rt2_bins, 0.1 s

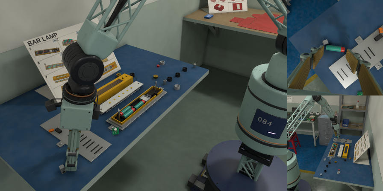R 795 -483 815, 17 -17 -97, -72 -70 0, 78. Base. Camera 1061 3 1408, -66 -49 -58, -60 80 0

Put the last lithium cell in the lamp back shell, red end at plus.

0 128 128 128 128 128 128 174 128 128 128
